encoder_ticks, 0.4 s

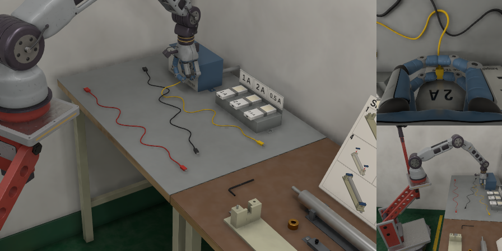R joints 12 66 72 0 42 -74, 884 -141 42, 0 -1 -100, 46 89 0, 0, tips 19 -6 130, 18 3 130, -18 14 130, -18 -13 131. Torso joints 527. Base. Camera -879 -1163 1096, 74 42 -52, 51 -86 2
2181,2795,2870,2043,2524,1209,0,19,-6,130,18,3,130,-18,14,130,-18,-13,131,527,0,0,2048

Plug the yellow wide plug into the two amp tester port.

2183,2799,2853,2042,2530,1208,0,18,12,116,18,-25,106,-18,-12,110,-18,14,110,527,0,0,2048
